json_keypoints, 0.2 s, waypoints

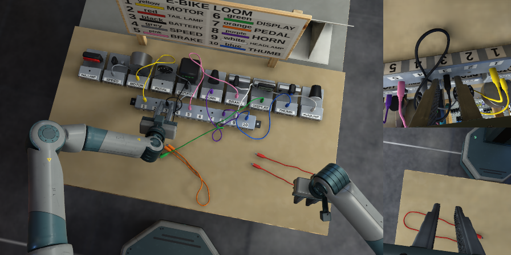R 449 -401 1032, -18 0 -98, 0 100 0, 28. L 724 121 873, 78 0 -62, 0 100 0, 28. Base. Camera 340 -67 2308, 22 5 -98, 19 -98 -1
{"right": {"points": [470.4, -401.4, 1149.7, 449.0, -424.7, 1031.5, 449.2, -377.0, 1031.7]}, "left": {"points": [630.3, 120.8, 947.8, 724.4, 145.3, 873.4, 724.4, 96.8, 873.3]}, "base": [0.0, 0.0, 0.000]}

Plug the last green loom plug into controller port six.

{"right": {"points": [470.7, -401.3, 1149.5, 449.3, -424.6, 1031.3, 449.4, -376.9, 1031.5]}, "left": {"points": [603.4, 121.6, 973.5, 696.5, 145.5, 897.8, 696.3, 97.0, 897.7]}, "base": [0.1, 0.0, 0.000]}
